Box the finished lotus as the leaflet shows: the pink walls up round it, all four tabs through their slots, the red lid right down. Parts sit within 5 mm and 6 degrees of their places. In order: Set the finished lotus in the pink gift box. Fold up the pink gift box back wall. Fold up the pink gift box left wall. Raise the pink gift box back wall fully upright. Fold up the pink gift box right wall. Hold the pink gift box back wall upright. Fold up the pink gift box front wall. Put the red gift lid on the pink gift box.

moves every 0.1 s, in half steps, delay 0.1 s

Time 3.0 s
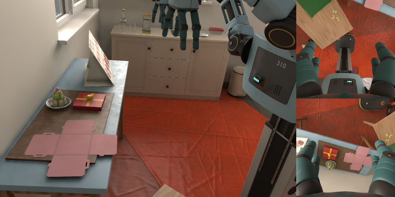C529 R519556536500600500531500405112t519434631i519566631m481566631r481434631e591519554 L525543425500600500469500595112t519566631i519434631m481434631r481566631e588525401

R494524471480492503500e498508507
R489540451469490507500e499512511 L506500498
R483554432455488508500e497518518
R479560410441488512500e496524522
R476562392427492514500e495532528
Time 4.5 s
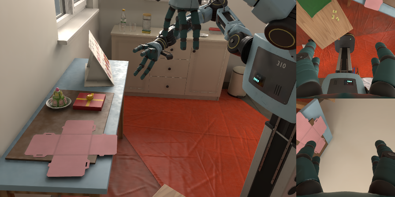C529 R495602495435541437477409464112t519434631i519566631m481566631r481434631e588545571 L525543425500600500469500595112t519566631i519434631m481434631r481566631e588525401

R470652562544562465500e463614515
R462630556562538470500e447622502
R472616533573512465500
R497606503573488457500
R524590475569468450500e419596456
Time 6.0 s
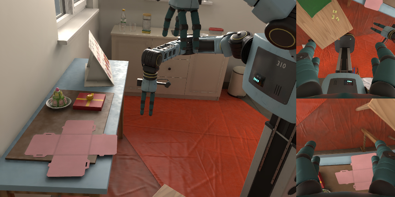C529 R508638490500600500496500400112t519434631i519566631m481566631r481434631e554584551 L525543425500600500469500595112t519566631i519434631m481434631r481566631e588524401

R504498499
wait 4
R503496497
hold
hold
R504498499
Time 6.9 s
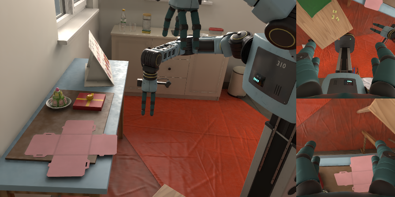C529 R509637490500600500496500400112t519434631i519566631m481566631r481434631e554584551 L525543425500600500469500595112t519566631i519434631m481434631r481566631e588525401

hold
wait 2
L502506501504500501500
L494520510510502499500
L486540523518506499500
L478560539529508498500
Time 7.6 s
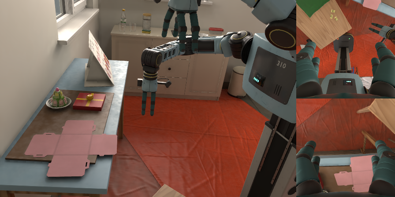C529 R509637490500600500496500400112t519434631i519566631m481566631r481434631e554584551 L523546427501600505470496595112t519566631i519434631m481434631r481566631e587526400

L475578559543508496500
L478588579557506495500
L486590599569502493500
L501582616582496488500
L516562626592488481500
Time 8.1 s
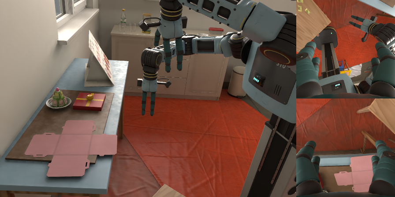C529 R509637490500600500496500400112t519434631i519566631m481566631r481434631e554584551 L519564445507590543472460587112t519566631i519434631m481434631r481566631e582534388

L531534628602478472500e485586407
L541502617610468461500
L543470594614454448500
L531448560613442429500
L509442516611430405500
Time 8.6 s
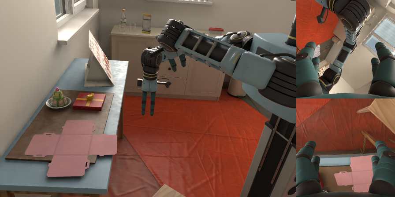C529 R509637490501600500496500400112t519434631i519566631m481566631r481434631e554584551 L526564471505531595437427527112t519566631i519434631m481434631r481566631e580555368

L480460472604424380500
L455500434599420354500
L440552404594422337500
L446610386591424325500
L468662378585428321500e581624457
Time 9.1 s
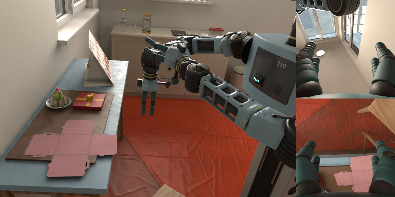C529 R509637490501600500496500400112t519434631i519566631m481566631r481434631e554584551 L515565458449485585416527454112t519566631i519434631m481434631r481566631e591582352

L506702380579428322500e589608463
L551722386569428329500
L595728395553428340500
L627718398537428355500e594556474
L646694397519432372500e590544479
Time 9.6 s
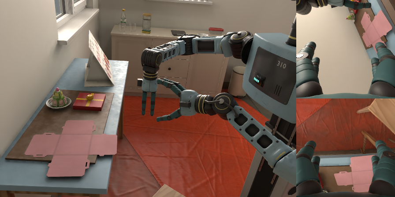C529 R509637489501600500496500400112t519434631i519566631m481566631r481434631e554584551 L525611433423540550529591470112t519566631i519434631m481434631r481566631e611601344

L651664394501436390500e582530481
L648634390486444406500e572518482
L636604392477452423500e560508485
L621578398472460437500e550502486
L602556412472468450500e539500491
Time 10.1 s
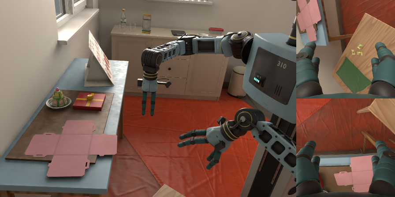C529 R509637489501600500496500400112t519434631i519566631m481566631r481434631e554584551 L555640409452586518586551491112t519566631i519434631m481434631r481566631e628605339

L584538427475476461500e529498494
L562524446479484470500e520500497
L540512464486490481500
L520504482493494490500
L509502493
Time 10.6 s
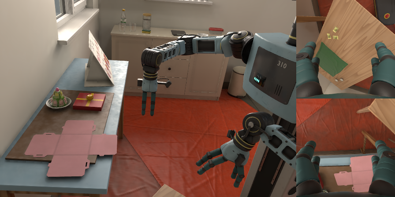C529 R509637489500600500496500400112t519434631i519566631m481566631r481434631e554584551 L568646398468595502595532496112t519566631i519434631m481434631r481566631e633604338

hold
hold
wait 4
L504498501
hold
hold
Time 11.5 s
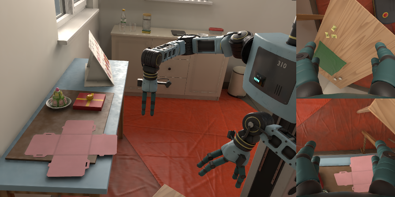C529 R509637489500600500496500400112t519434631i519566631m481566631r481434631e554584551 L568646398469595501595531497112t519566631i519434631m481434631r481566631e633604338

hold
hold
B502495500
B505487500
B509478500
B513469500
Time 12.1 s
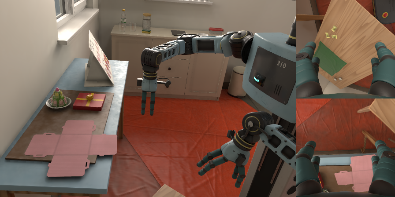C529 R507637491500600501497501400112t519434631i519566631m481566631r481434631e551584555 L567646400469595502595531497112t519566631i519434631m481434631r481566631e630604342

R498502507498500501500 B517460500
B520453500
B522447500
B524441500
B526437501
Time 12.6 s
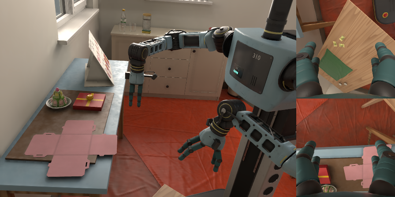C529 R490637511500600500496500400112t519434631i519566631m481566631r481434631e533584576 L549646419469595501595531497112t519566631i519434631m481434631r481566631e612604363

B527435501
B527435500
B527435500
B527436500
B526439500
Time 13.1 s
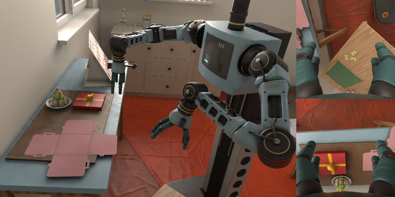C529 R466637539500600500497500400112t519434631i519566631m481566631r481434631e509584604 L525646448469595501595531497112t519566631i519434631m481434631r481566631e588604391

B523444500
B521450500
B518457500
B515464500
B511473501
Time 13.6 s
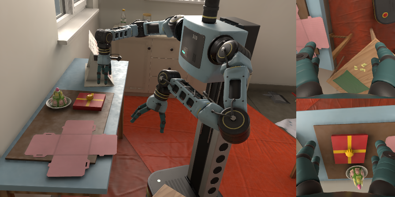C529 R447637561500600500497500400112t519434631i519566631m481566631r481434631e491584624 L506646470469595501595531497112t519566631i519434631m481434631r481566631e570604411

B507482500
B504492500
B506497502
B515498506
B527496510
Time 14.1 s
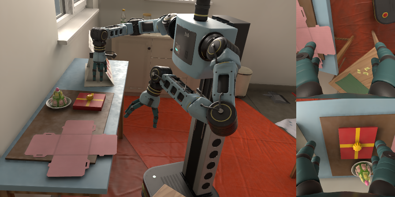C529 R442637566500600500497500400112t519434631i519566631m481566631r481434631e485584627 L502646474469595501595531497112t519566631i519434631m481434631r481566631e565604415

L492502500 B538494514
B546493517
B551492519
B552492520
B549493519
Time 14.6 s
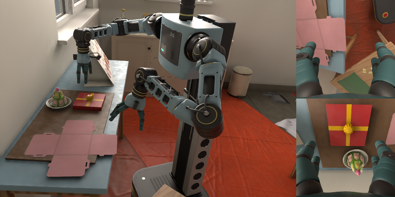C529 R417638554500600500503500400112t519434631i519566631m481566631r481434631e456584617 L482646466469595499595531503112t519566631i519434631m481434631r481566631e549604410

B543494516
B533495512
B522496508
hold
hold
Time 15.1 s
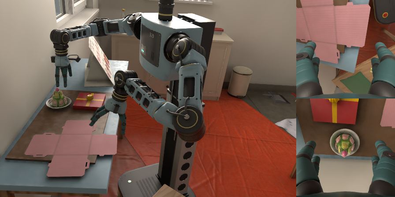C529 R398638543500600500508500400112t519434631i519566631m481566631r481434631e437584610 L467646459470595498595531507112t519566631i519434631m481434631r481566631e539604407

hold
hold
hold
hold
hold
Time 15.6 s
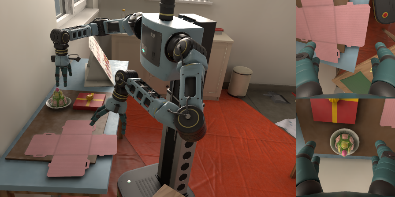C529 R399637544500600500507500400112t519434631i519566631m481566631r481434631e438584610 L468646459469595498595531507112t519566631i519434631m481434631r481566631e539604407

hold
hold
hold
hold
E502501
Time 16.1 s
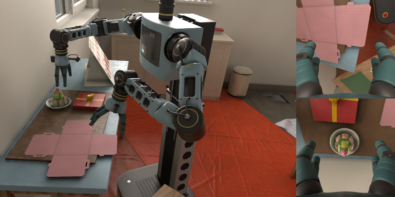C529 R399637544500600500507500400112t519434631i519566631m481566631r481434631e438584610 L468646459469595498595531507112t519566631i519434631m481434631r481566631e539604407

E519512
E548530
E578548
E595558
E590555
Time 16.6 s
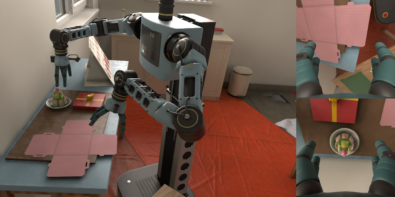C529 R399637544500600500507500400112t519434631i519566631m481566631r481434631e438584610 L468646459469595498595531507112t519566631i519434631m481434631r481566631e539604407

E564539
hold
hold
hold
hold
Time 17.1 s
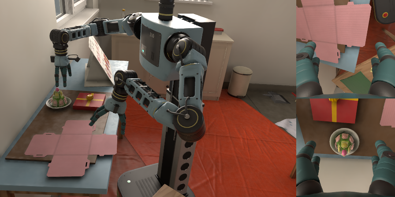C529 R399637544500600500507500400112t519434631i519566631m481566631r481434631e438584610 L468646459469595498595531507112t519566631i519434631m481434631r481566631e539604407

hold
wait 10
R493512502t500503500i500496500m500497500r500503500
R483526501t500505500i500495500m500495500r500505500
R468548502t500505500i500495500
R460560501t500505500i500496500m500496500r500504500
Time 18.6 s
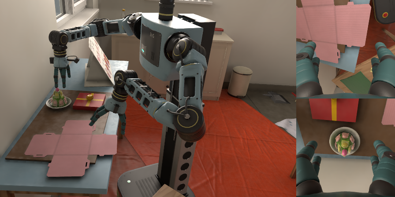C529 R396641544500600500508500400107t519439631i519562631m481562631r481438631e437585609 L468646459469595498595531507112t519566631i519434631m481434631r481566631e539604407

R461560504t500505500i500496500m500496500r500504500
R468548502i500496500m500495500r500504500
R483528501i500496501m500495501r500504501
R493512502t500509501i500486502m500486502r500514502
Rt500502501i500497501m500497501r500503501
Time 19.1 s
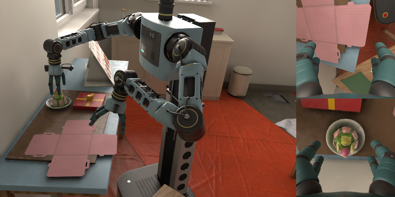C529 R390651544501600500508500400093t519445632i519554632m481554632r481445632e436589605 L468646459469595498595531507112t519566631i519434631m481434631r481566631e539604407

Rt500507501i500490501m500491501r500510501
Rt500496499i500506498m500506498r500495498
R500500500t500501499i500501498m500501498r500499498
R500510500t500501499i500501498m500501498r500499498
R498522499i500498499m500497499r500502499
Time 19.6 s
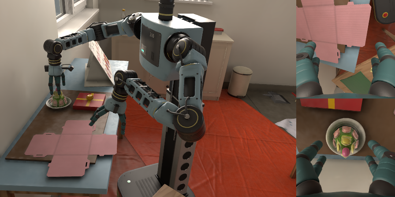C529 R390651544500600500507500400087t519448631i519552631m481552631r481448631e436589605 L468646459469595498595531507112t519566631i519434631m481434631r481566631e539604407

R496540499t500505501i500493501m500492501r500508501
R496554499t500500499i500499500m500499500r500501500
R497562501t500500499
R500564500t500499499
R502554501
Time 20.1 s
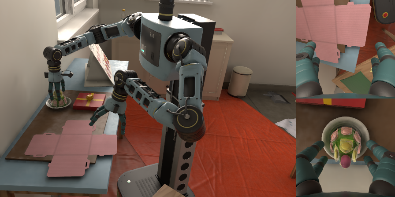C529 R389662544501600500508500400082t519451631i519549631m481549631r481451631e436593602 L468646459469595498595531507112t519566631i519434631m481434631r481566631e539604407

R502542501
R502524501
hold
hold
Rt500506500i500495500m500495500r500505500
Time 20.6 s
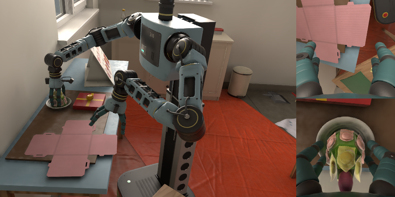C529 R389668544500600500507500400083t519451631i519549631m481549631r481451631e437595601 L468646459469595498595531507112t519566631i519434631m481434631r481566631e539604407

hold
Rt500506500i500495500m500495500r500505500
Rt500506500i500495500m500495500r500505500
Rt500506500i500495500m500495500r500505500
Rt500501500i500495500m500495500r500505500
Rt500501500i500499500m500499500r500501500
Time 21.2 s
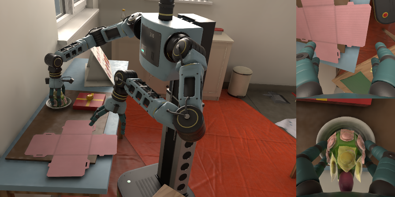C529 R389668544500600500507500400068t519458631i519543631m481542631r481458631e437595601 L468646459469595498595531507112t519566631i519434631m481434631r481566631e539604407

Rt500509500i500487500m500487500r500512500
Rt500518498i500475497m500475497r500524497
Rt500523497i500467494m500467494r500533494
hold
Rr500530494
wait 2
R503486499 L504504501t500488500i500512500m500512500r500488500
R503468499 L506508502499500502500
R503428499 L508516501499500504500t500489500i500511500m500511500r500489500
R507398492 L510520501501500504500t500490499i500510499m500510499r500490499
R520392466500498500500 L512522502500500506500t500489498i500511500m500511500r500489500
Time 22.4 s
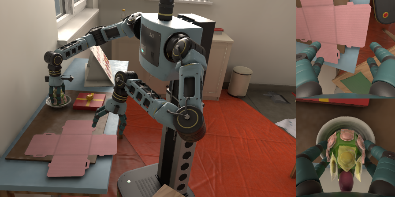C529 R389661544500600500508500400066t519460631i519542631m481541631r481460631e436592603 L469648459468595498595532507092t519553631i519446631m481446631r481554631e541604407

R536410436e478476476 L512524502500500506500t500489494i500511496m500511496r500489496
R550444407e476496452 L510524501t500485486i500512489m500512489r500488489
R557472391500498500500e475508435 L510526501501500504500t500484483i500516483m500516483r500485483
R562492384500496500500 L510526501500500506500i500514484m500514484r500486484
R564498382 L512526502t500499500i500507498m500507498r500493498
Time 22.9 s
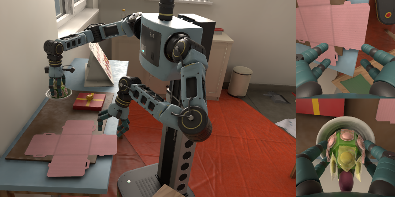C529 R397647528500600500509500400066t519460631i519542631m481541631r481460631e432591594 L470653459465594498593535507049t519531616i519465620m481465620r481535620e545604407

R564498382500496500500 L512524502498500506500t500499498i500503496m500503496r500496496
R564498382 L511524504498500506500t500496497i500505498m500505498r500495498
R564498382 L509524503500500506500t500489493i500514493m500514493r500486493
R564498382498498499500 L509524503500500506500t500499499i500501499m500501499r500499499
R564500382498496499500 L510524501t500496498i500507495m500507495r500493495
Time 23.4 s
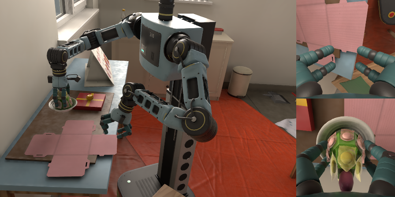C529 R410648502500600501511501401066t519460631i519542631m481541631r481460631e430595573 L472659460461592497592539507030t519523611i519477613m481477613r481523613e548605408

R564504384 L511524504500500506500t500505501i500494499m500494499r500506499
R562516388e520504395 L511526504t500504501
R561534392e528504396 L511524504500500506500r500506501
R557554399497498501500 L509524503i500497501m500497501
R551568409 L509524503498498506500
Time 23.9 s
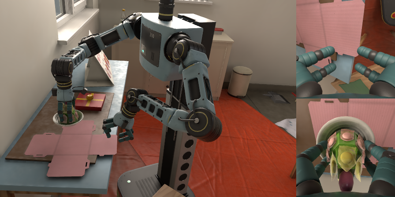C529 R423652477500600501512501401066t519460631i519542631m481541631r481460631e435597550 L474664460457590497590543507039t519528612i519473612m481473612r481527612e551605408

R540564429 L507520504
R530550449 L507516504499500504500
R516528472
hold
hold
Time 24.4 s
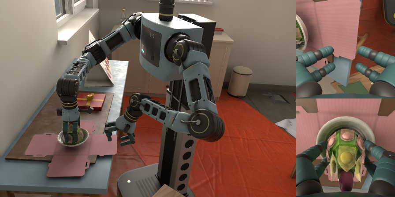C529 R430663464500600501513501401066t519460631i519542631m481541631r481460631e442599539 L475668460455589496589545507040t519528612i519472612m481472612r481528612e552606409

hold
hold
hold
hold
R501498504
R500498506 L501498504
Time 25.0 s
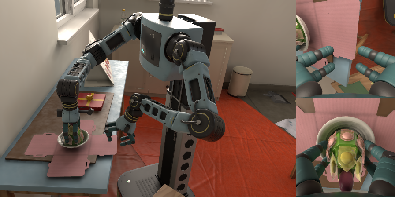C529 R430664463500600500513500401066t519460631i519542631m481541631r481460631e442599539 L475668460455589496589545507040t519528612i519472612m481472612r481528612e553606409

hold
hold
hold
hold
R499506502501500498500
R499514502501500496500
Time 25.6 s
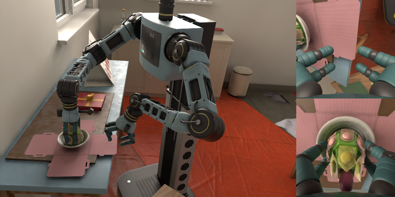C529 R430664464500600500513500401066t519460631i519542631m481541631r481460631e442599539 L475668460455589496589545507040t519528612i519472612m481472612r481528612e552606409

R499516502
R501514503
R501508503
R501506503 L501500503
hold
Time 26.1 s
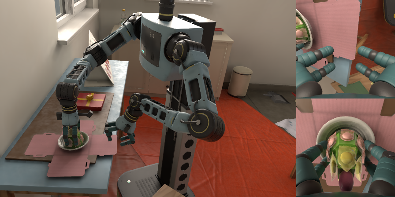C529 R430667464502600501513500401066t519460631i519542631m481541631r481460631e443600538 L475668460455589496589545507040t519528612i519472612m481472612r481528612e552606409

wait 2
R501500504t500519498i501472496m501473496r501527496
Rt500508502i500483501m500484501r500514501
Rt499495503i500501503m500502503r500498503
Rt499478501i500518501m500519501r500480501
Rt500478500i500523499m500524499r500476499
